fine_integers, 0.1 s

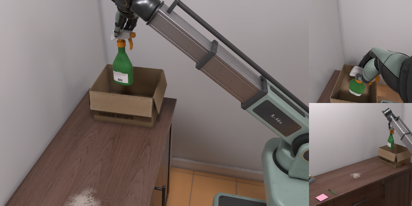R 743 -141 402, 41 -5 -91, -15 -99 -1, 18, tips 14 28 124, 20 61 125, 4 62 125, -13 61 122. Camera 411 763 802, 17 -78 -61, -98 -21 0
74325,-14081,40232,30414,-2363,6529,1813,1429,2835,12402,1959,6144,12529,359,6153,12545,-1288,6110,12154

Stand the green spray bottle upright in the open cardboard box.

74565,-18542,39470,30132,-3177,6514,316,1580,5834,11204,1979,4363,11909,421,5285,12190,-1183,5694,12018
